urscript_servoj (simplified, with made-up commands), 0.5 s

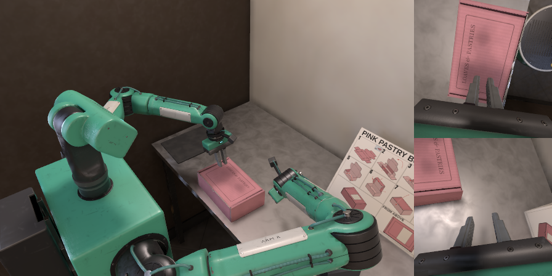R joints 101 27 -121 100 70 -30 -2, 654 -17 144, 40 45 -80, 91 -11 39, 35. L joints 81 53 -87 110 85 -79 -35, 561 232 160, 6 -15 -99, -100 2 -6, 13. Torso joints 659. Base. Camera -17 -638 1083, 41 68 -61, 83 -55 -7
right: servoj([1.7594, 0.4690, -2.1048, 1.7465, 1.2293, -0.5258, -0.0324])
right: rq_move(174)
left: servoj([1.4175, 0.9269, -1.5105, 1.9121, 1.4919, -1.3862, -0.6143])
left: rq_move(224)
set_torso([0.659])
set_base([0.000, 0.000, 0.0000])

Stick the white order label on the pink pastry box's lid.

right: servoj([1.6207, 0.6871, -2.0473, 2.1064, 0.3900, -0.9057, 0.4132])
left: servoj([1.3926, 0.9746, -1.4229, 1.7673, 1.5992, -1.2890, -0.8178])
set_base([0.000, 0.000, 0.0001])
